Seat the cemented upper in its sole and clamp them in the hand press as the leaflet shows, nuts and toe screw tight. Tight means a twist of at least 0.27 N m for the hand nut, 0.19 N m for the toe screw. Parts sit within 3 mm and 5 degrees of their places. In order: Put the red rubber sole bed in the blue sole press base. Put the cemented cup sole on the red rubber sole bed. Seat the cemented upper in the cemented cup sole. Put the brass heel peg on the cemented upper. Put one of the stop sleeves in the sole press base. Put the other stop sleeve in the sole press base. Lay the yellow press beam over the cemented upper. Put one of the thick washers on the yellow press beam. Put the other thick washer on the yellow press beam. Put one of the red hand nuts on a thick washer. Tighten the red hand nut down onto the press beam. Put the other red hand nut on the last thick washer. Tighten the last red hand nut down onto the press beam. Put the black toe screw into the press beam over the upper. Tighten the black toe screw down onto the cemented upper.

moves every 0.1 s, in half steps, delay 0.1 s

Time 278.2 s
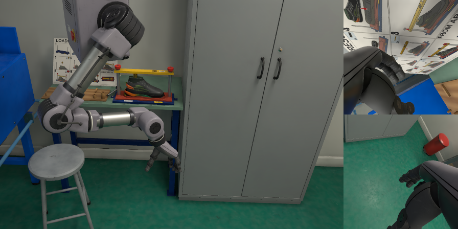C531 R497704484478595480584529547096t515488623i526605624m505606625r484606622l460602603e415629455 L384684712425544450548484414048t515485624i523422625m505422625r489460566l473462559e395630647

L548542486516474475500
L550544487516472475500
L555546487515470476500
L558546486517470478500
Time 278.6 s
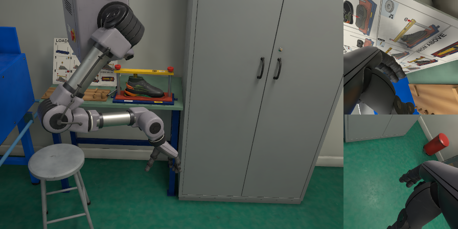C531 R497704484478595480584529547096t515488623i526605624m505606625r484606622l460602603e415629455 L395694709445562444561484423048t515485624i523422625m505422625r489460566l473462559e401632647

L561546486518470479500
L558544486516472479500
L537528491510482487500
L515510496504492495500
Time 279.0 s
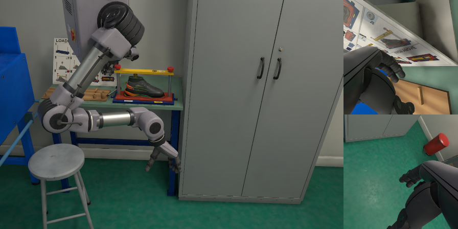C531 R497704484478595480584529547096t515488623i526605624m505606625r484606622l460602603e415629455 L408704706467575443574483435048t515485624i523422625m505422625r489460566l473462559e408634647

hold
hold
L528520493506488492500
L557540488514474485500
